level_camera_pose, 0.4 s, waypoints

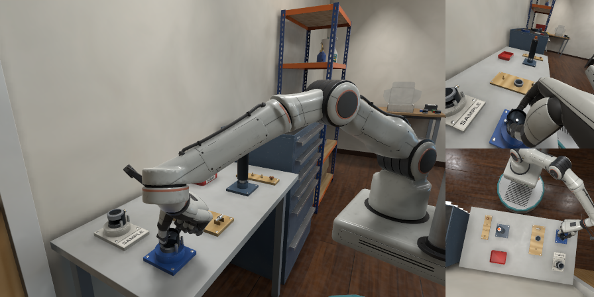R -147 429 628, -36 91 21, 54 3 84, 19, tips 22 38 176, 22 92 178, 9 64 89, -15 60 80, -31 59 72. Base. Camera 1282, 0 28 96, 100 1 0
R463607407464591521554503584019t500500500i500500500m500500500r500500500l500500500 B500500500

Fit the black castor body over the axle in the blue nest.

R463608407464591520554503584004t502520495i503481494l501499501
